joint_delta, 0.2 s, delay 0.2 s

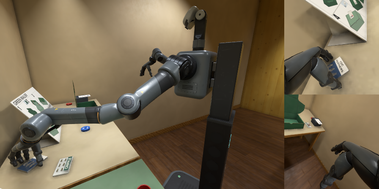R joints 44 58 -27 128 51 -97 58, 551 -177 305, 0 0 -100, 100 0 0, 96, tips 17 -13 122, 29 106 123, 6 107 125, -18 107 121. L joints 17 52 15 47 52 -52 -18, 500 741 15, 0 1 -100, -93 -38 -1, 80, tips 17 1 124, 28 -95 125, 6 -95 124, -17 -95 121. Torso joints 683. Base. Camera -185 811 440, 60 -76 -25, -78 -62 -1

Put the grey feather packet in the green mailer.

R503498498498500499500500 L506501497492502494498494t500497500i500503500m500505501r500504500 B500500500
